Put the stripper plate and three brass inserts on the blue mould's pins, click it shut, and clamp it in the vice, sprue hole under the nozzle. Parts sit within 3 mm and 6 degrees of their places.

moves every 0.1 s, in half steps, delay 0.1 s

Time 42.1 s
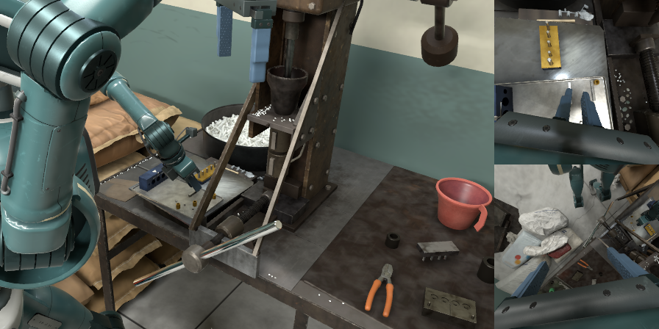C530 R500555418500600500459500591110e457537369 L473682532538586533566500425018e401609564

L455500432500460500500
L469506453500472500500
L483506475500486500500
L492506488499494501500
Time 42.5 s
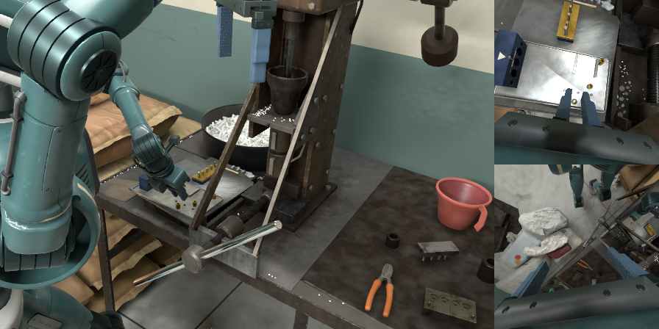C530 R500555418500600500459500591110e457537369 L465682520529586541582500443018e413612560

L497504494499496501500
hold
hold
hold
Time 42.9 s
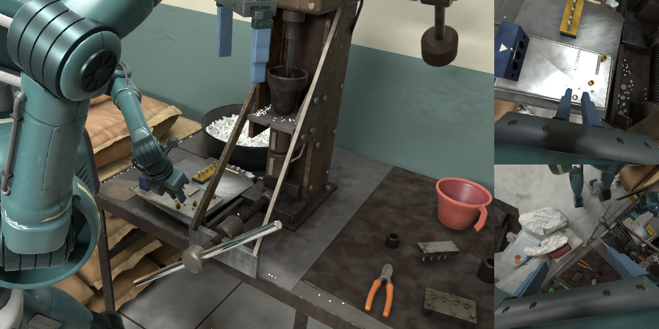C530 R500555418500600500459500591110e457537369 L465682519528587541583500445018e415613559

hold
L500500500
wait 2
L500506500
L500514500
L500516500
L500514500
